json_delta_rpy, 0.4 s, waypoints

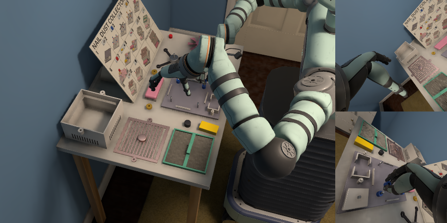R 421 -39 74, -1 1 -100, 59 81 0, 8, tips 13 29 105, 20 49 105, 6 51 105. L 468 309 377, 0 0 -100, -100 0 0, 81, tips 13 10 103, 18 -89 104, 3 -90 105. Base. Camera 287 992 1166, 17 -60 -78, -96 -28 1

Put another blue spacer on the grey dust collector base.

{"right": {"position": {"x": 2.9, "y": 87.5, "z": -3.6}, "rotation": {"roll": 0.6, "pitch": -0.4, "yaw": 0.0}, "grip": 0.00, "thumb": {"thumb_x": 1.0, "thumb_y": 10.5, "thumb_z": -4.0}, "index": {"index_x": -1.0, "index_y": -5.5, "index_z": -1.5}, "middle": {"middle_x": -1.0, "middle_y": -5.0, "middle_z": -2.0}}, "left": {"position": {"x": -0.3, "y": 0.8, "z": -0.1}}, "base": {"forward": -0.1, "left": 0.0, "turn_left": 0.0}}
